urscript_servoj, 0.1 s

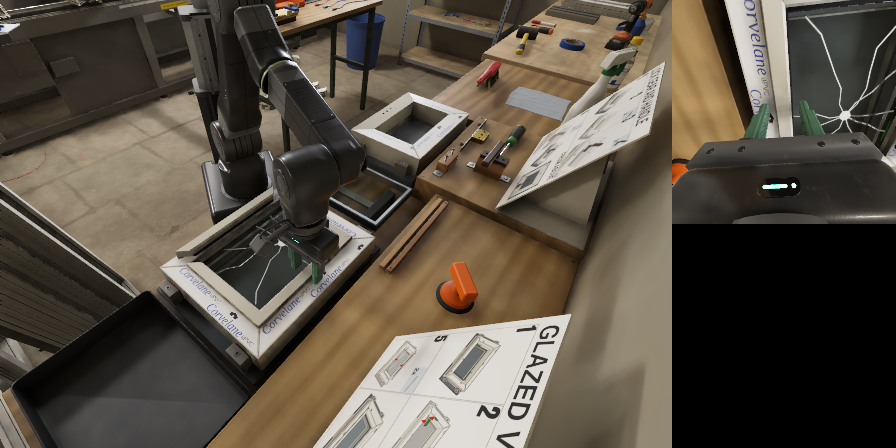R joints -11 34 71 0 75 72, 597 38 942, -1 0 -100, -87 -49 1, 42. Torso joints 344. Base. Camera 956 -68 1458, -63 28 -72, 38 93 4
servoj([-0.1928, 0.5941, 1.2417, -0.0038, 1.3106, 1.2493])
rq_move(157)
set_torso([0.344])
set_base([0.000, 0.000, 0.0000])

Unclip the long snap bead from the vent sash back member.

servoj([-0.1907, 0.5966, 1.2523, -0.0029, 1.2939, 1.2471])
